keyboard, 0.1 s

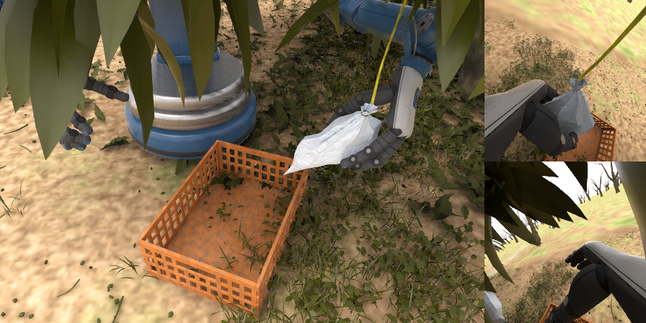R -311 398 645, 86 46 -20, -20 -5 -98, 136, tips 21 -15 175, 30 148 177, 6 149 178, -18 150 173, -40 147 146. L 219 449 617, -78 61 14, -24 -50 83, 75, tips 23 -30 176, 29 -129 181, 5 -124 179, -17 -120 173, -39 -125 155. Camera 956, -1 64 76, 100 1 0

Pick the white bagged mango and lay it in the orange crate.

L> a2 r4 w7 i4 j1 x15 index 0 1 0 ring 0 -2 0 little 0 1 0
